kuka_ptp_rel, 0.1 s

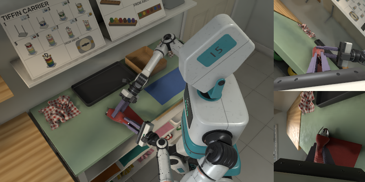R joints 76 67 -101 121 -136 27 126, 498 -154 816, 56 51 -65, -48 -43 -76, 26. L joints 34 26 -87 114 135 46 137, 434 -107 831, 75 -65 -12, -31 -51 80, 14. Torso joints 293. Base. Camera 360 675 1942, 1 -67 -74, -100 -2 0

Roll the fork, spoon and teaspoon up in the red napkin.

R: PTP_REL {A1 0.30, A2 0.64, A3 -0.10, A4 0.48, A5 0.54, A6 -0.01, A7 -0.51}
R: GRIP(25.6)
L: GRIP(4.5)
